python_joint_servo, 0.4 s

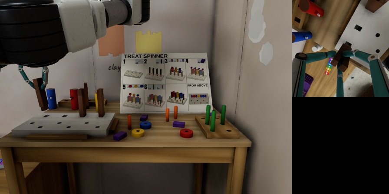R joints 112 26 -87 116 -83 87 88, 408 40 151, 17 9 -98, -98 -5 -18, 17, tips 0 -18 199, 11 6 200, -12 6 201. Torso joints 284. Camera -298 -439 287, 97 9 -24, 9 -100 -1
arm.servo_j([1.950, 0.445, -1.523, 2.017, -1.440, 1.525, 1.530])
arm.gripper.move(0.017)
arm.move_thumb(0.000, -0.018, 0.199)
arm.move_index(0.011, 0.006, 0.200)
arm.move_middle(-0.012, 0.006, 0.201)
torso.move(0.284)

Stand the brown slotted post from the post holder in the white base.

arm.servo_j([1.921, 0.438, -1.534, 1.997, -1.462, 1.506, 1.486])
arm.gripper.move(0.002)
arm.move_thumb(0.000, -0.012, 0.197)
arm.move_index(-0.010, -0.001, 0.192)
arm.move_middle(0.007, 0.000, 0.194)
